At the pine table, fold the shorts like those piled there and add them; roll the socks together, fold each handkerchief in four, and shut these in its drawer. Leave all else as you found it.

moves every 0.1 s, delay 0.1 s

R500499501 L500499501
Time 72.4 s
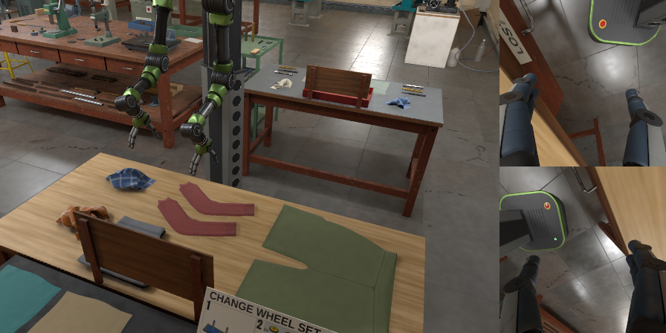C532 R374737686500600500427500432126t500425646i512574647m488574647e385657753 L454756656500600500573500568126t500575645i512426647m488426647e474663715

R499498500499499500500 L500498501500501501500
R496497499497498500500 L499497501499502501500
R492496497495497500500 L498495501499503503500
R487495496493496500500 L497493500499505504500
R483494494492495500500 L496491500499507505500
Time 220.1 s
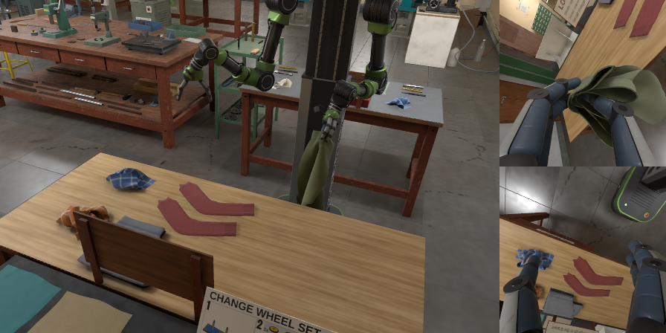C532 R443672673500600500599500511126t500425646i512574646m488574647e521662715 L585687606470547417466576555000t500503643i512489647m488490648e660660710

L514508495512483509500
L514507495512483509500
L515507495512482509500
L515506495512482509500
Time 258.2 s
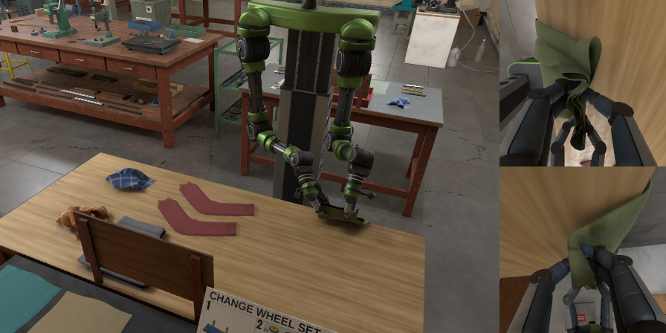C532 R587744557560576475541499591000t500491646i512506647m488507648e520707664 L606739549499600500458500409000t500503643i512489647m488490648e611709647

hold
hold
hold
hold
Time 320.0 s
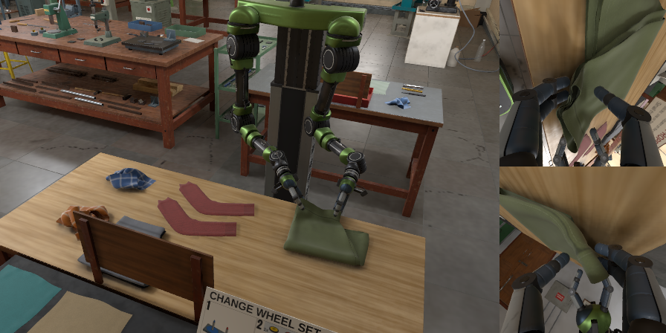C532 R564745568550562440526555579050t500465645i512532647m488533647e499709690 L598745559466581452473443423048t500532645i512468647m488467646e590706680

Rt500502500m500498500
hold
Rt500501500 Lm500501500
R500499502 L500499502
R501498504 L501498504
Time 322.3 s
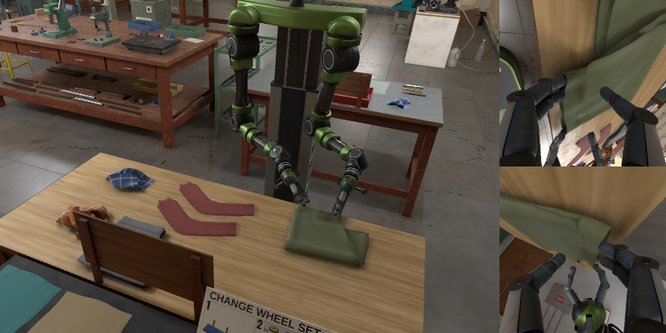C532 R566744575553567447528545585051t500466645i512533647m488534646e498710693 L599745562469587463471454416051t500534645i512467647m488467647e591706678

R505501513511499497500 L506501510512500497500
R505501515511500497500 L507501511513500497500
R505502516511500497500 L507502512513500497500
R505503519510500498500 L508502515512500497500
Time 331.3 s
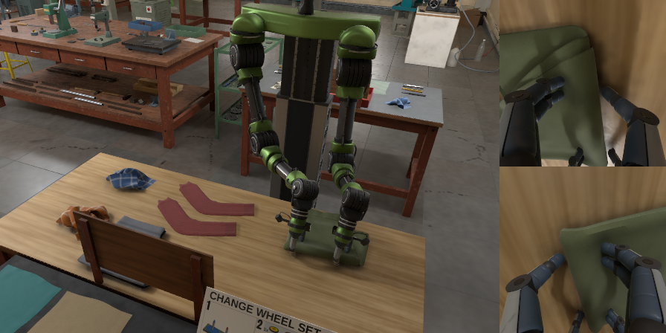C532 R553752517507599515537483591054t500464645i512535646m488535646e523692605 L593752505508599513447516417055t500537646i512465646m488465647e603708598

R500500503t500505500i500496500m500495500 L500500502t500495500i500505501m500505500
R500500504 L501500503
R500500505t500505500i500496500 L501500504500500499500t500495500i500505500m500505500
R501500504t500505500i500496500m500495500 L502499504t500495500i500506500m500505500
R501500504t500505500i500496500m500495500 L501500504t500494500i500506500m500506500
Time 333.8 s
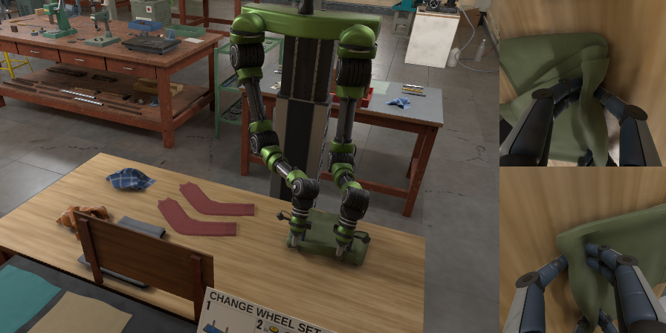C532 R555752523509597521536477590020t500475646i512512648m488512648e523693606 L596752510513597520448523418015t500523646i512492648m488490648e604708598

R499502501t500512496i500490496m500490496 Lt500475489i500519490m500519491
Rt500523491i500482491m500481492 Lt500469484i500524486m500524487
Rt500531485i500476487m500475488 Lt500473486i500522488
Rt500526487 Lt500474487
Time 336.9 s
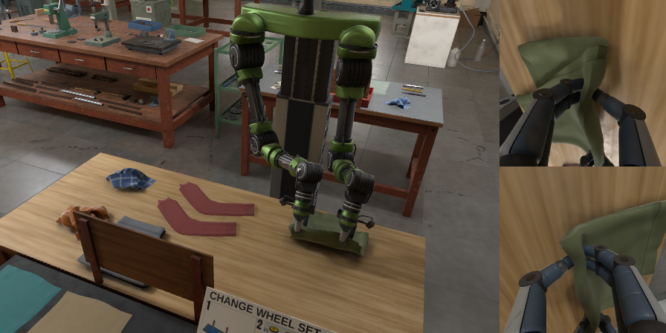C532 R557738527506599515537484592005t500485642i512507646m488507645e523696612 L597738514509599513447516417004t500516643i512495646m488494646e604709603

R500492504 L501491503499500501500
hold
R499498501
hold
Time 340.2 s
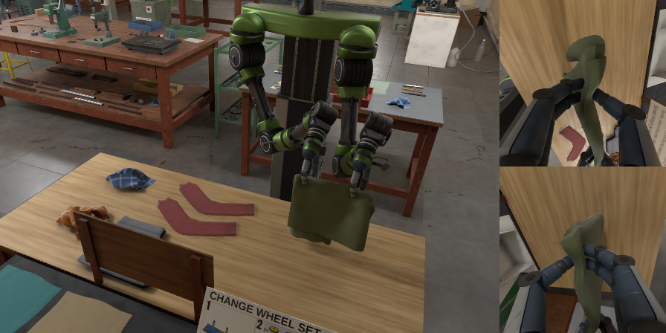C532 R556685525491597477544525586004t500485642i512506645m488506645e533691609 L595685509491597477440476423004t500516643i512496646m488494646e607705586

hold
hold
hold
hold
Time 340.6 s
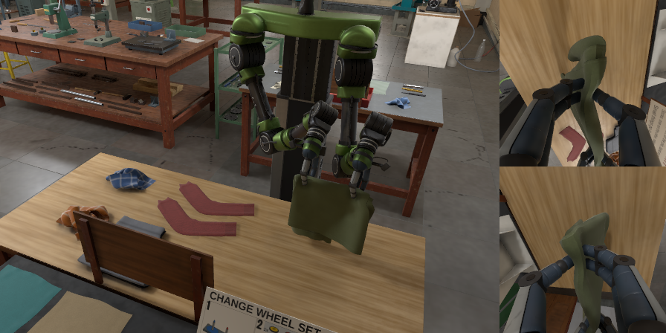C532 R556685525491597477544524586004t500485642i512506645m488506645e533691609 L595685509491597477440476423004t500516643i512496646m488494646e607705586

hold
hold
hold
hold
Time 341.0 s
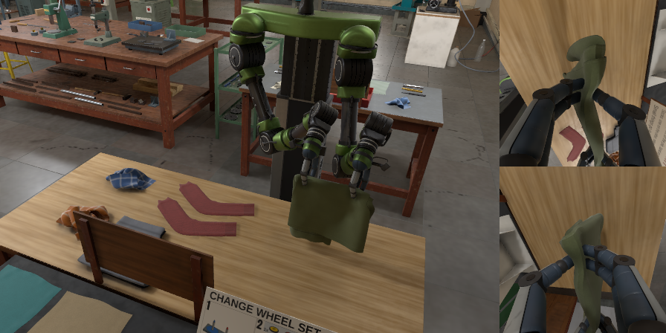C532 R556685525491597477544524586004t500485642i512506645m488506645e533691609 L595685509491597477440476423004t500516643i512496646m488494646e607705586

hold
hold
hold
hold
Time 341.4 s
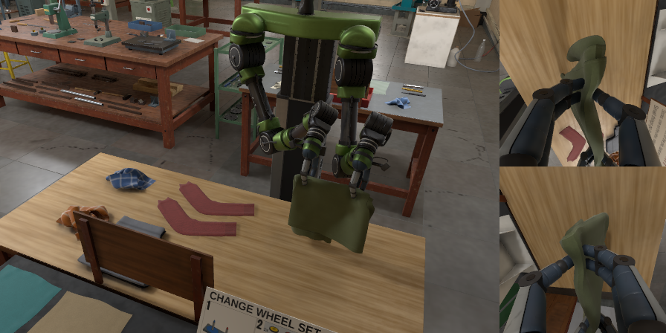C532 R556685525491597477544524586004t500485642i512506645m488506645e533691609 L595685509491597477440476423004t500516643i512496646m488494646e607705586

hold
hold
hold
hold
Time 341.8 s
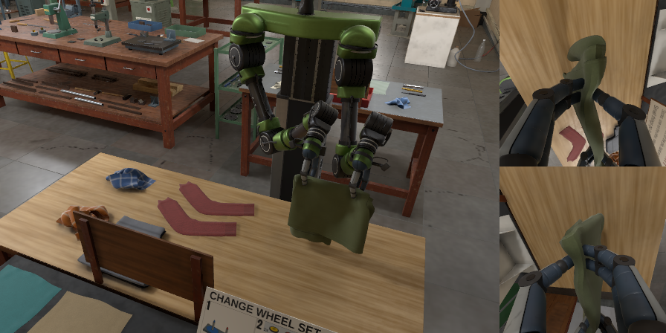C532 R556685525491597477544524586004t500485642i512506645m488506645e533691609 L595685509491597477440476423004t500516643i512496646m488494646e607705586

hold
hold
hold
hold
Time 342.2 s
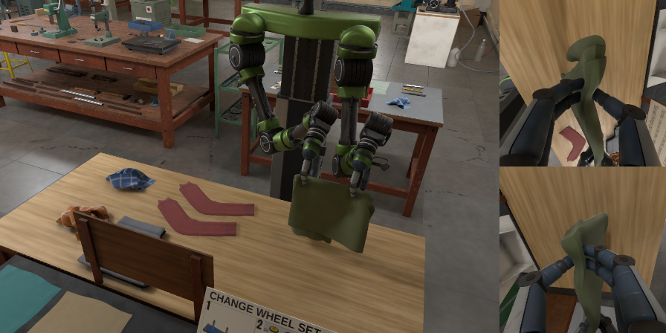C532 R556685525491597477544524586004t500485642i512506645m488506645e533691609 L595685509491597477440476423004t500516643i512496646m488494646e607705586

hold
hold
hold
hold
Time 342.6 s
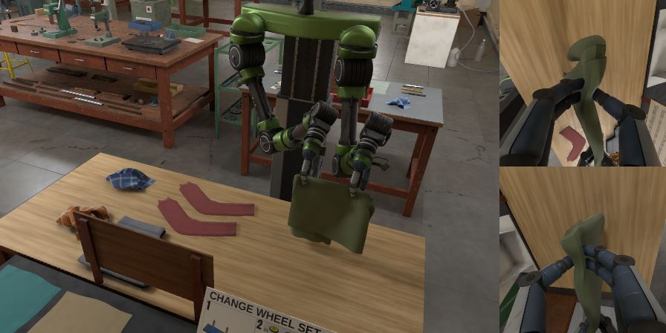C532 R556685525491597477544524586004t500485642i512506645m488506645e533691609 L595685509491597477440476423004t500516643i512496646m488494646e607705586

hold
hold
hold
hold
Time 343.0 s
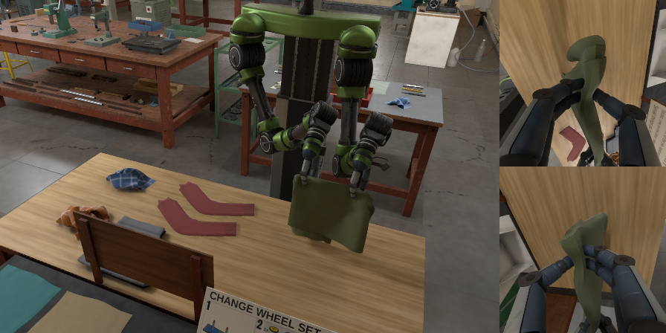C532 R556685525491597477544524586004t500485642i512506645m488506645e533691609 L595685509491597477440476423004t500516643i512496646m488494646e607705586

hold
hold
hold
hold
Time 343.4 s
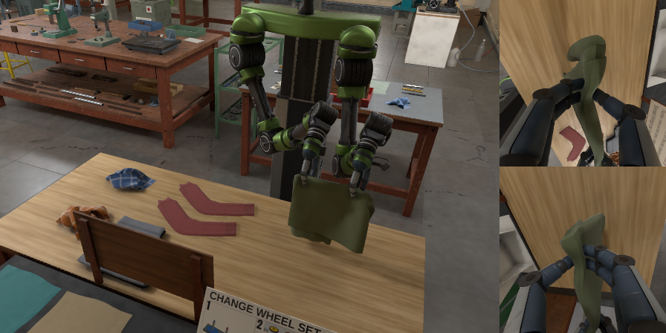C532 R556685525491597477544524586004t500485642i512506645m488506645e533691609 L595685509491597477440476423004t500516643i512496646m488494646e607705586

hold
hold
hold
hold
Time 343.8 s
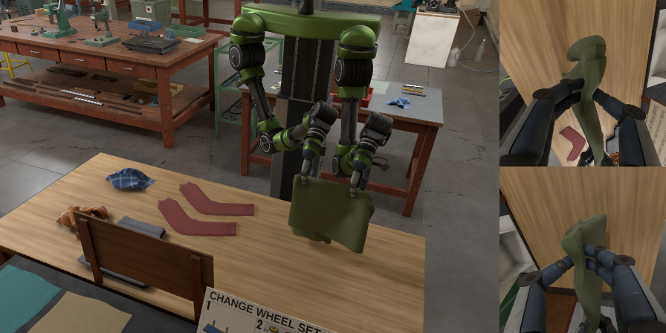C532 R556685525491597477544524586004t500485642i512506645m488506645e533691609 L595685509491597477440476423004t500516643i512496646m488494646e607705586

hold
hold
hold
hold
B501495500
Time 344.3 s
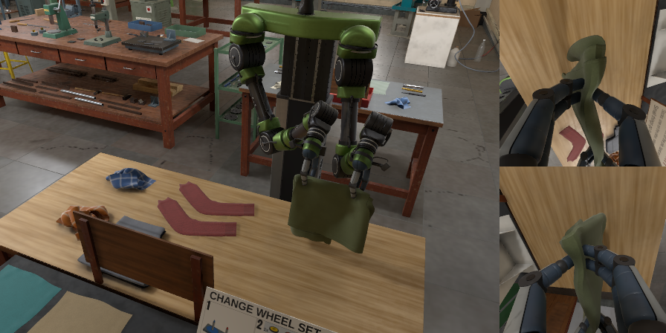C532 R556685525491597477544524586004t500485642i512506645m488506645e533691609 L595685509491597477440476423004t500516643i512496646m488494646e607705586

B503488500
B504480500
B505473500
B507466500
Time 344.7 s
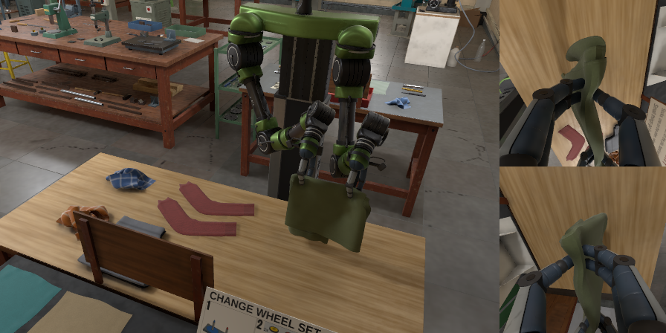C532 R551685526491597477544525586004t500485642i512506645m488506645e525691610 L590685510491597477440476423004t500516643i512496646m488494646e599705587

B508460500
B509454500
B511449500
B512444500
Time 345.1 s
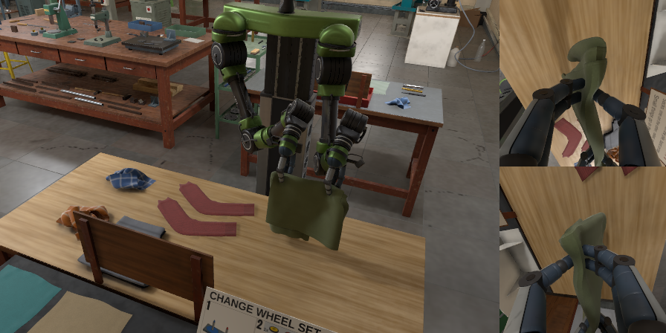C532 R532685530491597477544525586004t500485642i512506645m488506645e505691614 L570685514491597477440476423004t500516643i512496646m488494646e579705591

B512440500
B513437500
B514434500
B514432500
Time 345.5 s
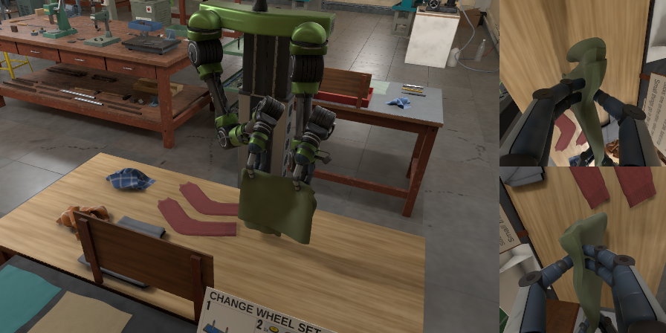C532 R504685535491597477544525586004t500485642i512506645m488506645e477691618 L543685518491597477440476423004t500516643i512496646m488494646e551705596

B514431500
B514431500
B514432500
B513433500
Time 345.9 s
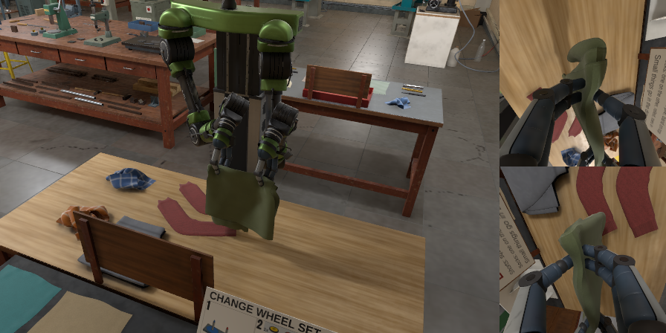C532 R473685540491597477544524586004t500485642i512506645m488506645e447691624 L512685524491597477440476423004t500516643i512496646m488494646e520705601

B513435500
B512439500
B512443500
B511447500
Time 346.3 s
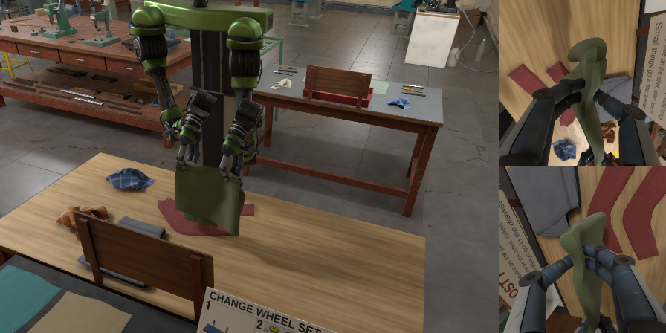C532 R445685545491597477544524586004t500485642i512506645m488506645e419691629 L484685529491597477440476423004t500516643i512496646m488494646e493705606

B510452500
R500499501 B508458500
B507464500
B506471500
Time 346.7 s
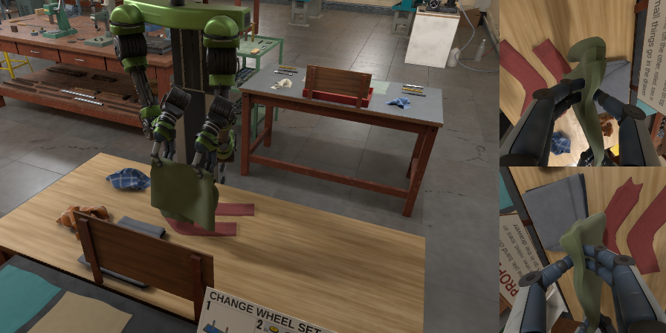C532 R425685549491597477544524586004t500485642i512506645m488506645e400691632 L464685533491597477440476423004t500516643i512496646m488494646e474705610

B505478500
B503485500
B501492500
hold
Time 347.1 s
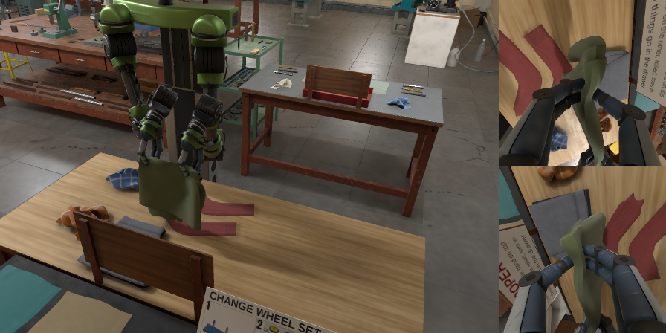C532 R416685550491597477544524586004t500485642i512506645m488506645e393691634 L455685534491597477440476423004t500516643i512496646m488494646e467705611

hold
hold
hold
hold
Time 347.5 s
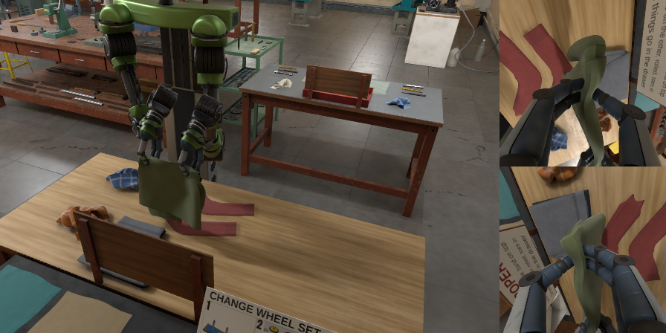C532 R417685550491597477544525586004t500485642i512506645m488506645e393691634 L456685534491597477440476423004t500516643i512496646m488494646e467705611

hold
hold
hold
hold
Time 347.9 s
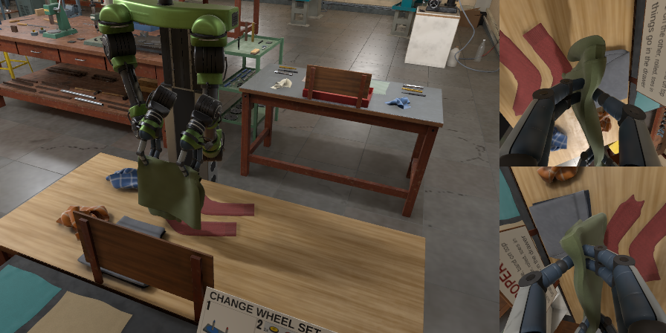C532 R416685550491597477544524586004t500485642i512506645m488506645e393691634 L455685534491597477440476423004t500516643i512496646m488494646e467705611

hold
hold
hold
hold
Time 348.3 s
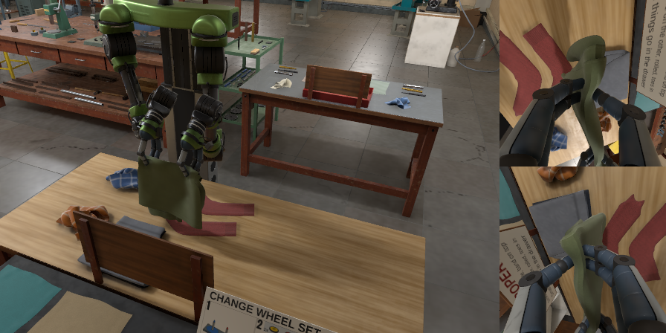C532 R416685550491597477544524586004t500485642i512506645m488506645e393691634 L455685534491597477440476423004t500516643i512496646m488494646e467705611

hold
hold
hold
hold
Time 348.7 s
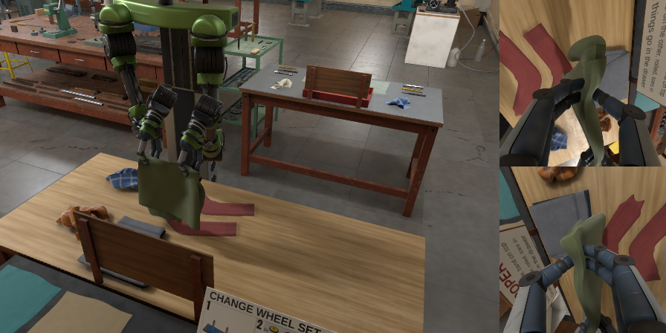C532 R416685550491597477544524586004t500485642i512506645m488506645e393691634 L455685534491597477440476423004t500516643i512496646m488494646e467705611

hold
hold
hold
hold
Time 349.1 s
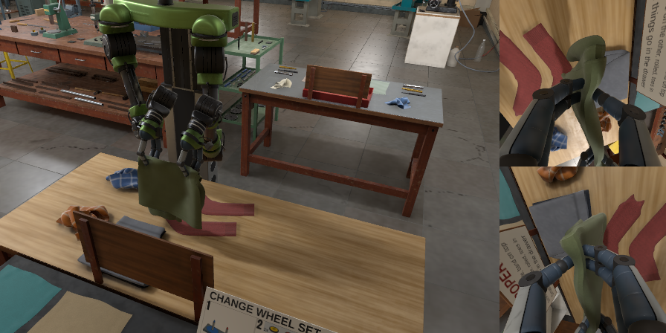C532 R416685550491597477544524586004t500485642i512506645m488506645e393691634 L455685534491597477440476423004t500516643i512496646m488494646e467705611

hold
hold
hold
hold
